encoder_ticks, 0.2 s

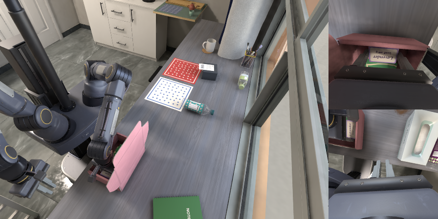R joints 58 -7 26 118 -3 48 -51, 333 -378 192, 23 8 -97, 32 -95 0, 13. L joints -31 73 27 70 -46 64 -14, 421 -193 36, 0 0 -100, -100 -6 0, 80. Torso joints 477. Base. Camera 781 -393 891, -28 60 -75, 89 46 4
2713,1970,2347,3395,2009,2598,1467,13,1695,2882,2356,2845,1527,2775,1893,80,477,0,0,2048

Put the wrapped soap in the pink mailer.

2712,1970,2347,3395,2009,2598,1467,13,1695,2890,2350,2848,1523,2763,1896,75,477,0,0,2048
